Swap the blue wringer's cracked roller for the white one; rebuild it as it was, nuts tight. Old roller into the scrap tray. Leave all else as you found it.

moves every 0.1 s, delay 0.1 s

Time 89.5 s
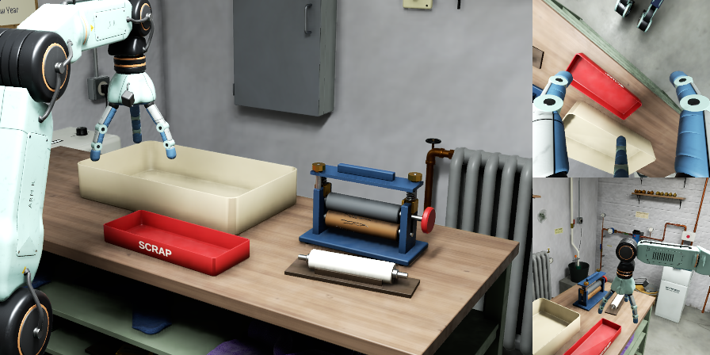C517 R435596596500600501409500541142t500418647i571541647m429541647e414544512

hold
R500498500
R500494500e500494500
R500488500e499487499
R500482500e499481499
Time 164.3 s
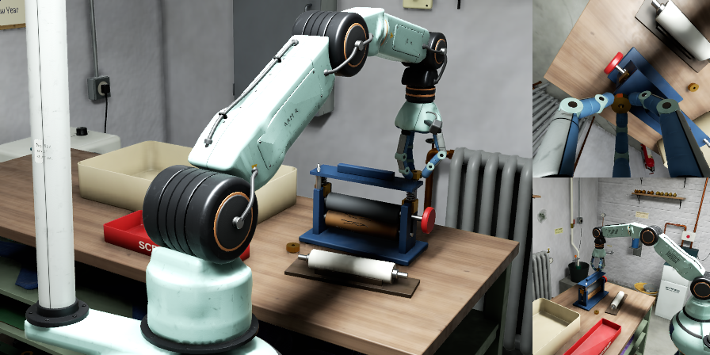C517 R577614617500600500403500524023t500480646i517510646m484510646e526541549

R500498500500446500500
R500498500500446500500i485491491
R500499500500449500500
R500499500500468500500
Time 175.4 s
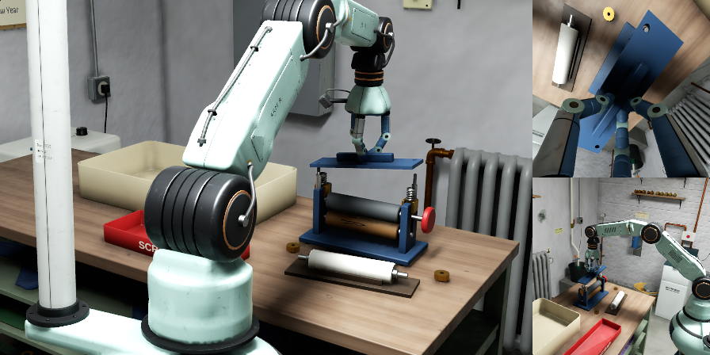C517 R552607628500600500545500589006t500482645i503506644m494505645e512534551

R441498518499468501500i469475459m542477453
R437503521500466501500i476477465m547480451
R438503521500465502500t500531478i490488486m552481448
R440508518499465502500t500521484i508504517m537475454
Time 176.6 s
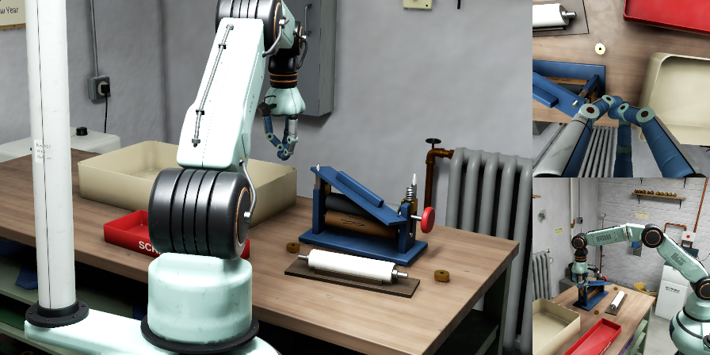C517 R508612641500600500446500584001t500494648i489494636m500507646e493534558

hold
Rt500510495i508502506m507490494
Rt500509495
Rt500505498i512505509m502493498
Ri513505509
hold
Rt500504498i513505509m501494498
Ri514505509
hold
Ri513505509
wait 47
R504488499498510501500m502495498
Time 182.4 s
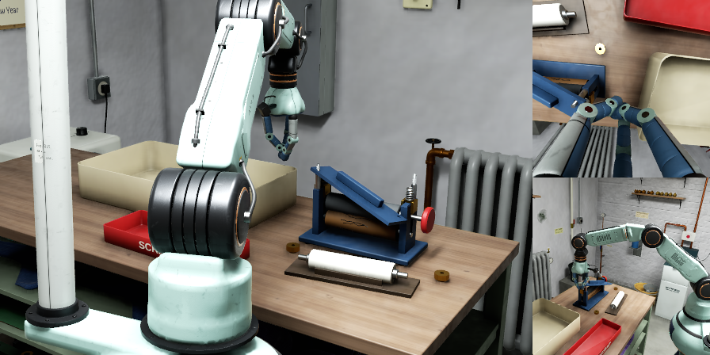C517 R508612642500600500446500584002t500493648i489496637m497507648e493534558

R510478496496521503500t500500499i517507510m499497499
R523482490495529504500t500490499i526512510m489502499
R536490483495534505500t500480499i534517510m481507499
R544496480495535506500t500481498i534518508m480507499
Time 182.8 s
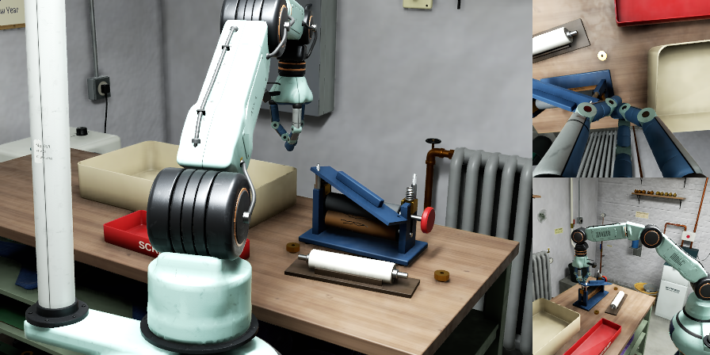C517 R513605639495600495471503596003t500490648i491497638m496509647e497535558

R547499478496535507500t500487499i521512503m485504500
R548502477497535508500
R547504477498535508500
R544511478499534507500
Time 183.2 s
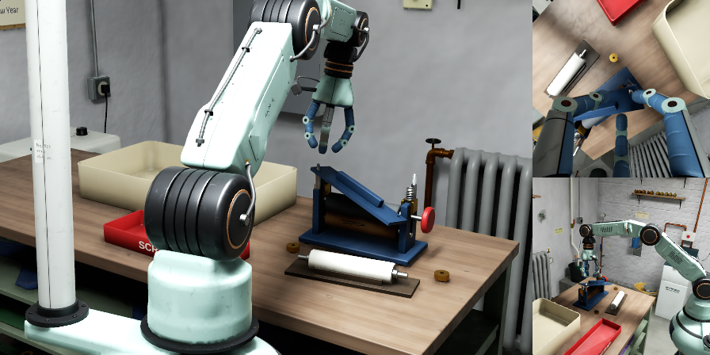C517 R533604630482598496524509597040t500472646i524514646m476514647e509535554

R541518479500534507500
R533520484501528506500
R524517488501521504500
R512510494500511502500
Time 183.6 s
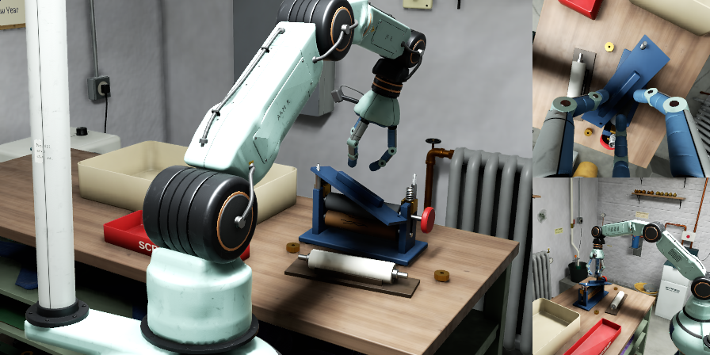C517 R551611621471596507565514574042t500471646i525514647m475514647e520535547

hold
hold
hold
hold
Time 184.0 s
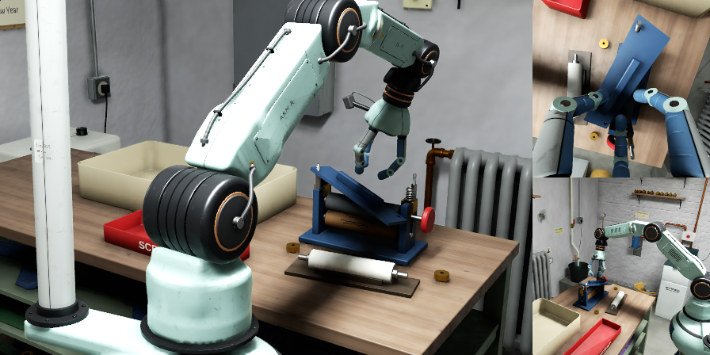C517 R554613620470595510572516567042t500471646i525514647m475514647e522535546

hold
R500501500
hold
R500501500
hold
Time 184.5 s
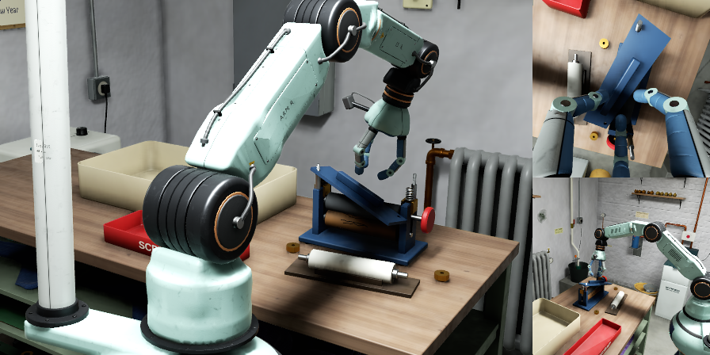C517 R554614620470595510572516568042t500471646i525514647m475514647e522535546

hold
R497508501
R495516501
R494519502
R494517501
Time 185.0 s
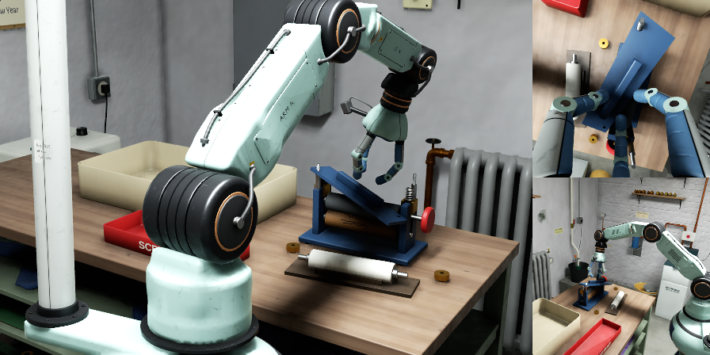C517 R552617620470595510572516568042t500471646i525514647m475514647e522535547

R496514501
R497510501
hold
hold
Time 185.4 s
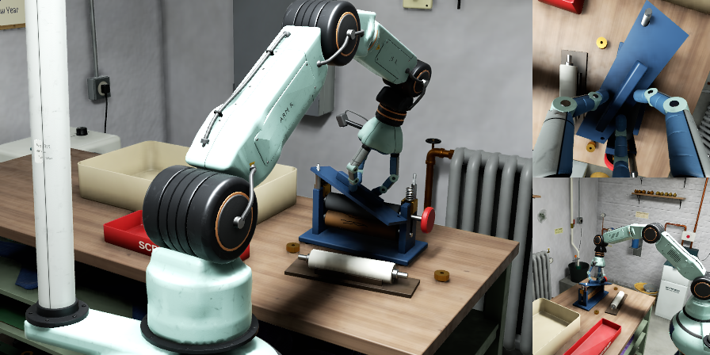C517 R550624621470595510572516568042t500471646i525514647m475514647e522537548

R500500500
hold
Rt500508500i492495500m509496500
Ri489493501m512494501
Ri488493501m512493501
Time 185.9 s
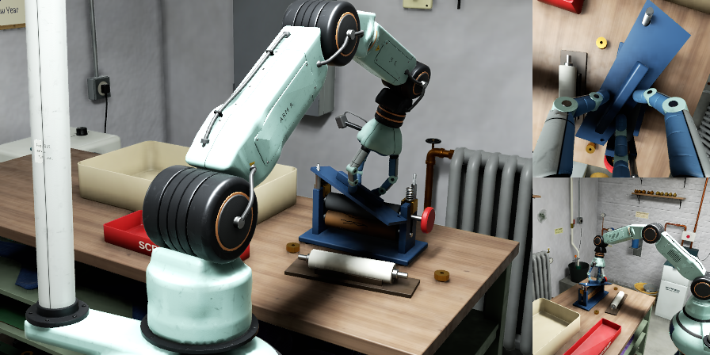C517 R550624621470595510572516568035t500475647i522513647m478513647e522537548

Ri488493499m511493499
Rm511493498
Ri491495498m514491495
Rt500501500i491494497m515491494
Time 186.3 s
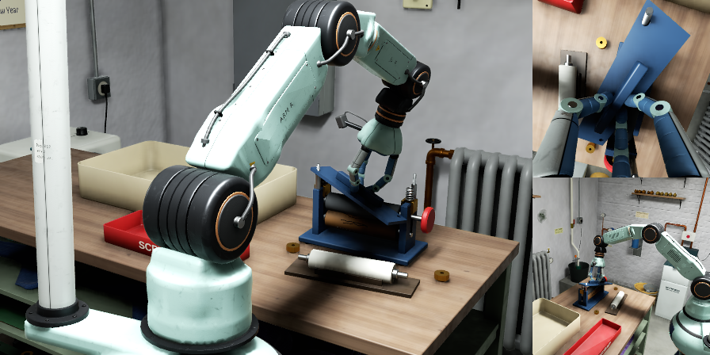C517 R551624621470595510572516568014t500478647i510507647m490506647e522537548

Rt500503500i491493497m513491494
Rt500505499i494495498m508493495
Rt500507498i498499499m504494495
Rt500510496i500500499m499497496
hold
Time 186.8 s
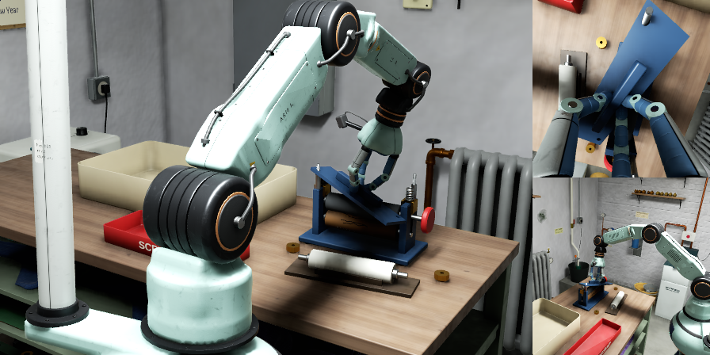C517 R551624621470595510572516568009t500477648i508504648m495503647e522537548

hold
Rt500501499i501499498m495500502
Rt500501500i496496500m496500502
Rt500513495i485490490m511492493
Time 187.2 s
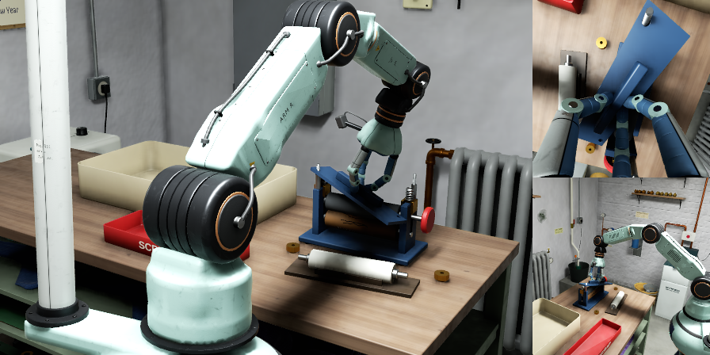C517 R550624621470595510572516568012t500478647i508506647m493506646e522537548

Rt500528484i469481473m530482473
Rt500539472i461475452m540476452
Rt500539471i462475452m538476454
Rt500538473i462475452
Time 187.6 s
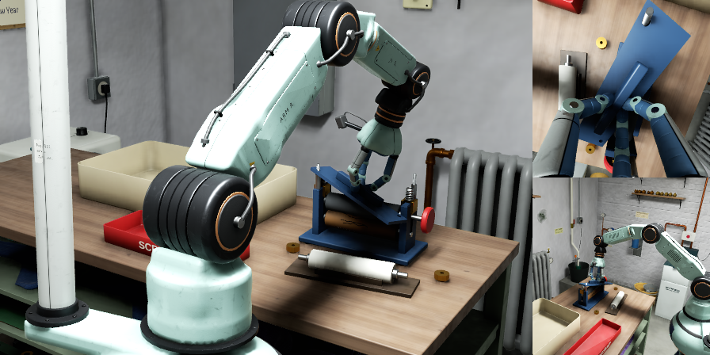C517 R550624621470595510572516568006t500481646i504505645m495505644e522537548

Rt500537473m537476456
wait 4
R501498499
hold
hold
R500497500499500498500
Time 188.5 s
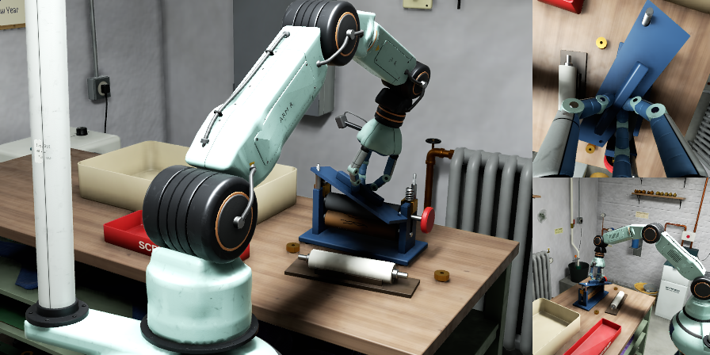C517 R550624621470595510572516568006t500481646i504505645m495505644e522537548

R500494499498500496500
R500492499498501494500
R500490499497501492500
R499489499497501490500
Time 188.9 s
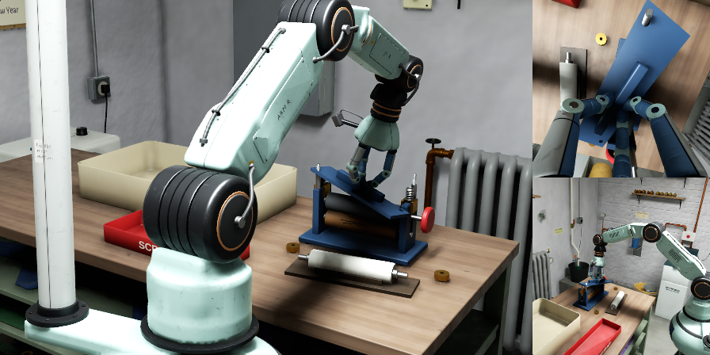C517 R551622621477597507574512567006t500481646i504505645m495505644e520535548

R499489500497501489500
R499489500496501490500
R498490500496500491500
R498490500497500493500
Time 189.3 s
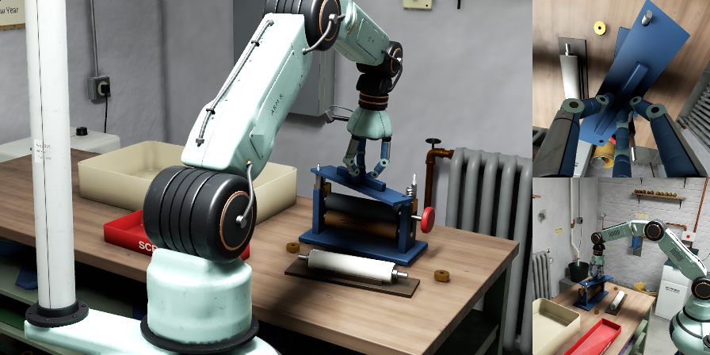C517 R551618621493600502576504565006t500481646i504505645m495505644e514531547

R498491499498501494500
hold
hold
R500499500
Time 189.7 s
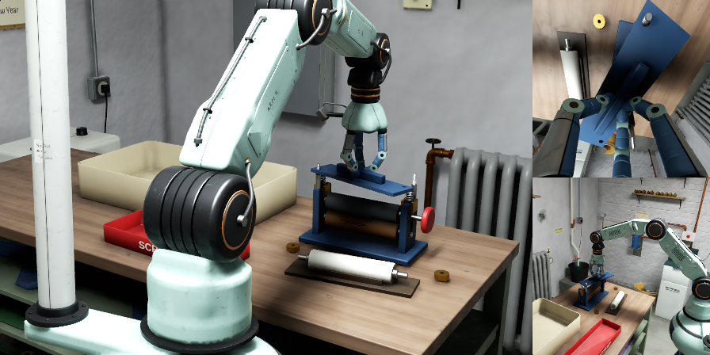C517 R550615620500600500576500565006t500481646i504505645m495505644e511528547

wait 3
R499499500
R499500500
hold
hold
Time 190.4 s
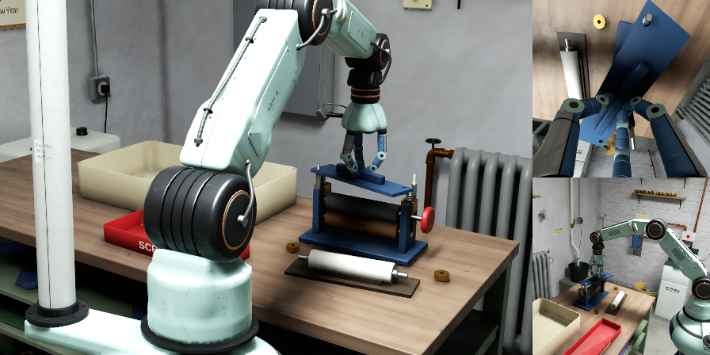C517 R550615620500600500576500565006t500481646i504505645m495505644e511529547

hold
R500492500
R500486500
R500484499
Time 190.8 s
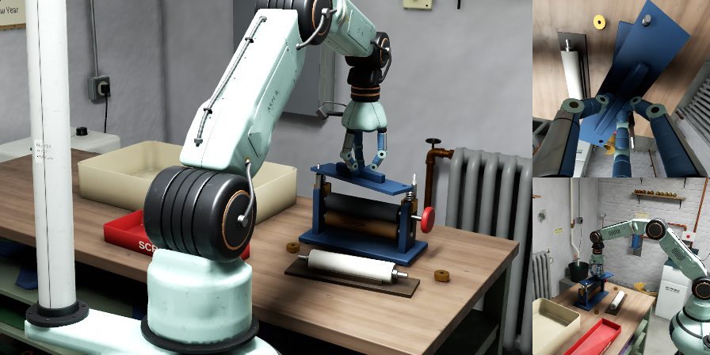C517 R550614621500600500576500565006t500481646i504505645m495505644e511528547

R500485499
R500485500
R500485500
R500490500
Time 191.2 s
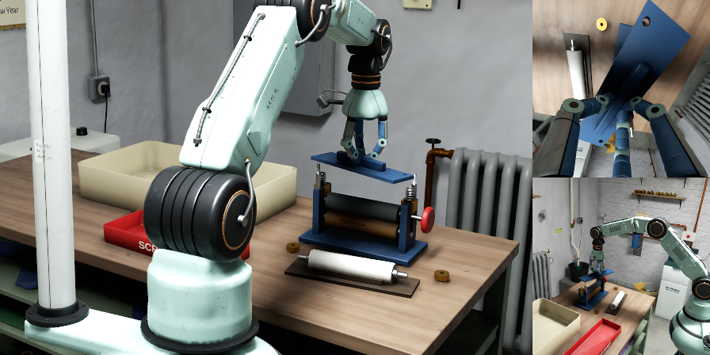C517 R550608620500600500576500565006t500481646i504505645m495505644e510527546

hold
hold
R490496505500492500500
R479494510500482500500
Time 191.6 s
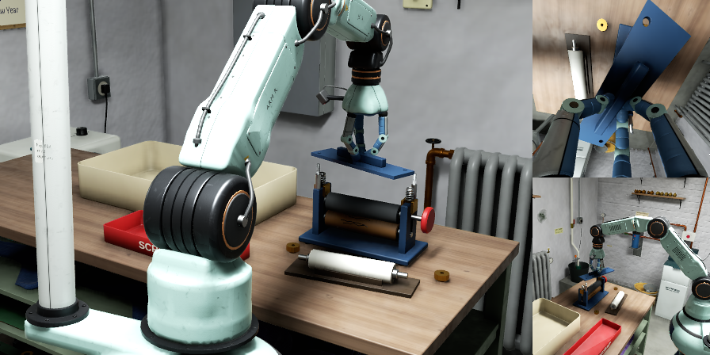C517 R550606621500600500575500566006t500481646i504505645m495505644e510526545

R468492515500474500500
R461491519500469500500
R457490521500465500500
R457490521500464501500
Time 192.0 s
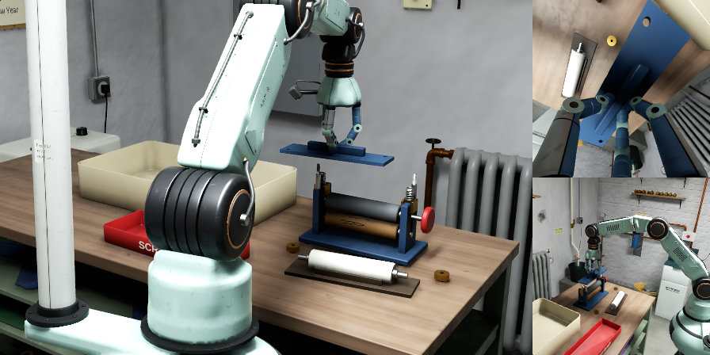C517 R532602629500600500535500594006t500481646i504505645m495505644e502526549

R456491522500464501500
R457494521500464501500
R459504520500464501500
R464516518500465501500
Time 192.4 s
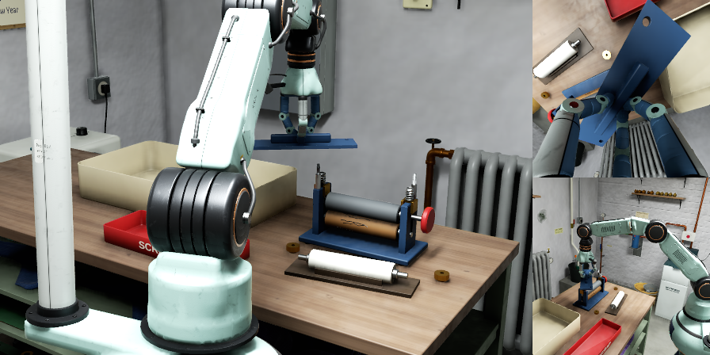C517 R515600637500600500487500599006t500481646i504505645m495505644e497529553

R474530513501464501500
R485542507501464501500
R494547502500464501500
R498547500500466500500
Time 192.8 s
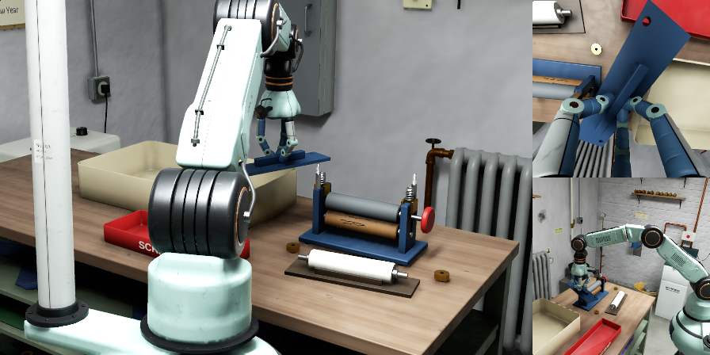C517 R506616642499600500438499578006t500481646i504505645m495505644e492534558

R500548499501479500500
R500549499500492500500
R500548499
R500546499
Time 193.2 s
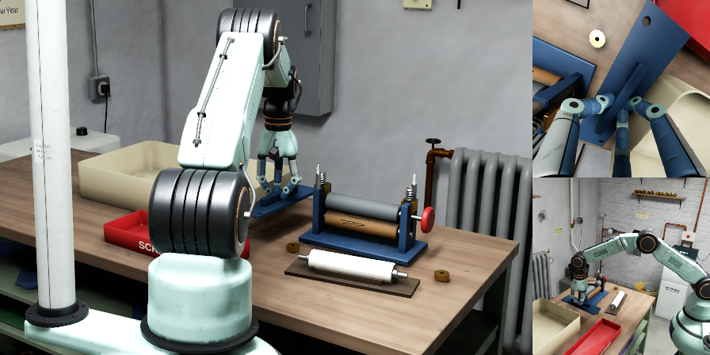C517 R505638642499600499419500559006t500481646i504505645m495505644e493541563

R500538499
R500527499
R500518499
R500510499
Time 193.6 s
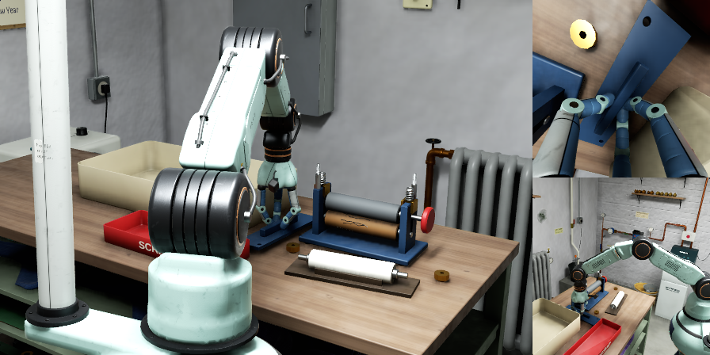C517 R505654642499600499419500559006t500481646i504505645m495505644e494549567

R500504499
hold
hold
R499502501t500521489i476484480m523485481
Rt500501500i499500500m501500500
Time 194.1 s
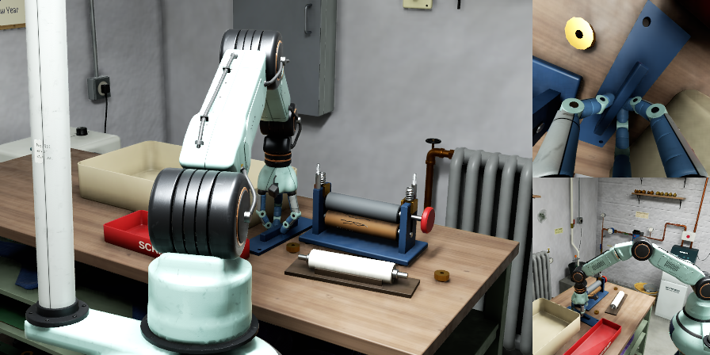C517 R505655642499600500419499559006t500481646i504505645m495505644e494550568

R499501501t500498500i502501500m498501500
R500500500500500500500t500496500i503502500m497502500
R500495500t500490500i514507500m488506500
R501490499t500485500i518508500m485507501
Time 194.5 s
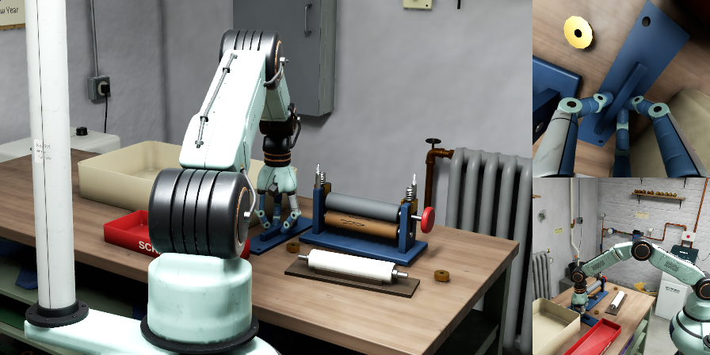C517 R505655642499600499419499559013t500477646i507507646m492507645e494551568

R501487499t500490500i517507500m485507501
R500487500t500499500m490504501
R500491501t500505501m495502501
Ri502500501
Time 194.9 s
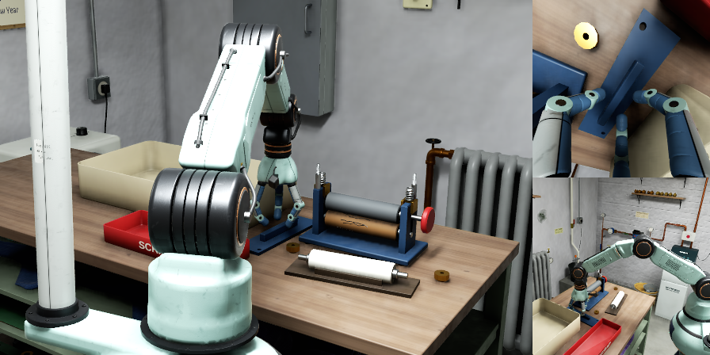C517 R505650642499600500419499559043t500467646i524515646m477514646e494548567

Rt500502500
Rm499500500
R500498500500502500500t500495500i504502500m495503500
R500488500500509500500t500486500i511507500m487507500
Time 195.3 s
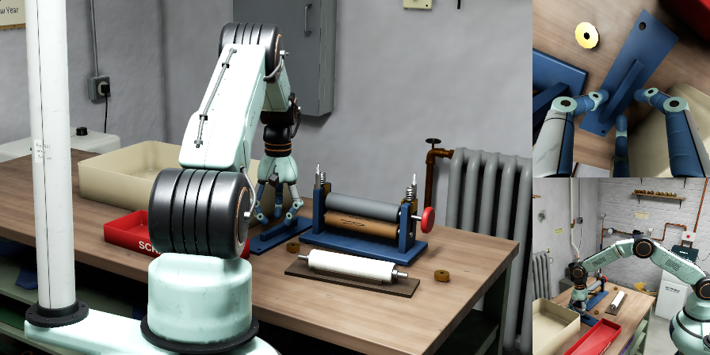C517 R505649642499600500420499559042t500471647i526515647m475515647e493547566

R500475500500518500500
R500461500500528500500
R500450500500536499500
R500447500500538499500
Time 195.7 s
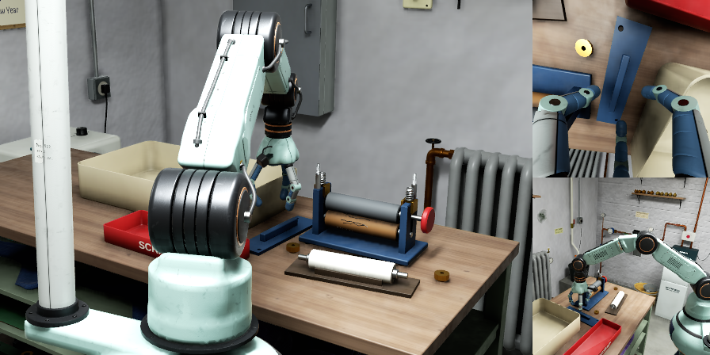C517 R505636642499600500444499583068t500457647i536521647m463521647e493542564

R502446500500539500500i501500500
R509448497500540500500
R519451493500540500500
R531464486499540500500
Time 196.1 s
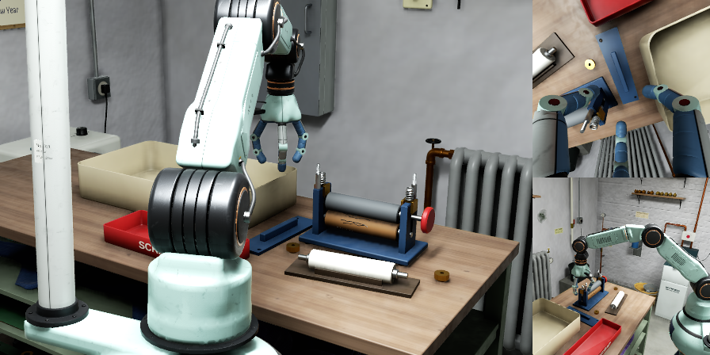C517 R508613641500600501501499600070t500457647i537521647m463522647e493533558

R542477482499540500500
R548489480500539500500
R550495478500540500500
R550498478499540500500
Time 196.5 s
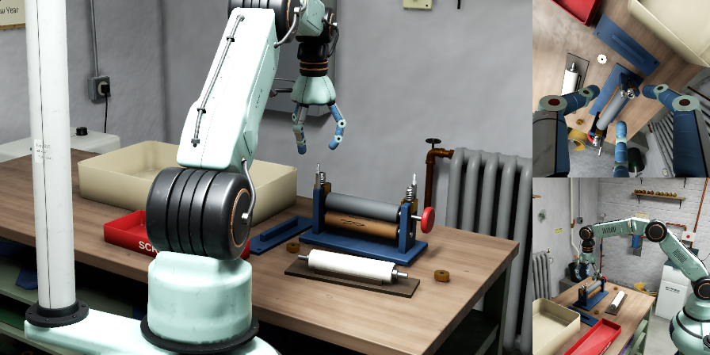C517 R527604633500600501558499582070t500457647i537521647m463522647e499528552

R550499478499540500500
R550499479500539499500
R550498478500540499500
R550498478499540500500
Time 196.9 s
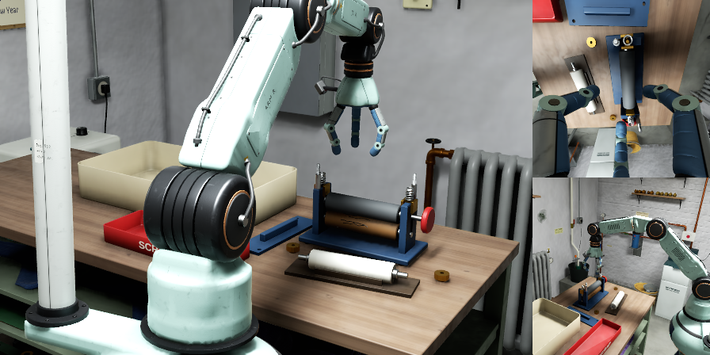C517 R552603622500600501597500526070t500457647i537521647m463522647e511528546

R550499478499539500500
R549504479500539499500
R543510481500537499500
R531518486499531499500
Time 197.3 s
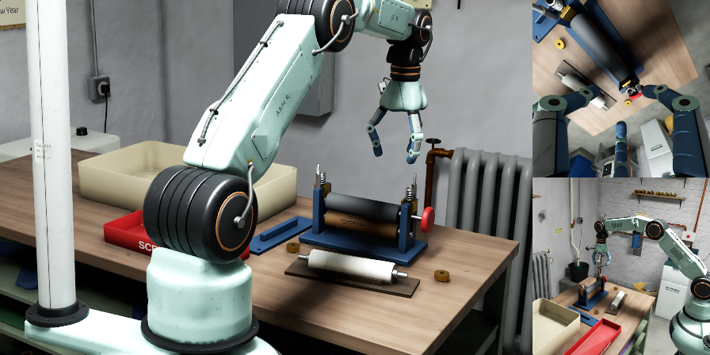C517 R571604614500600501596501474070t500457647i537521647m463522647e519531544

R516521493499523499500
R506514498500512499500
R501505500500504500500
hold
